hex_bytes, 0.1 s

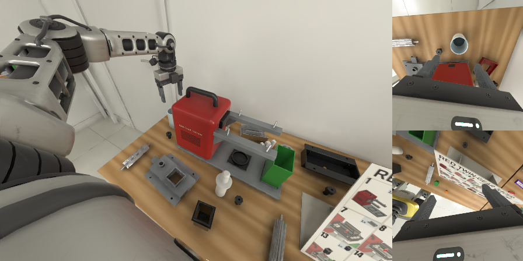R 432 153 55, 0 100 0, 99 0 15, 110. L -111 316 541, 0 100 0, 75 0 66, 82. Base. Head 31 45. Camera 511, 0 71 71, 100 0 0

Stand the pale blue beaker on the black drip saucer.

80080080080080080000082D8008C480080080040C800800800800800
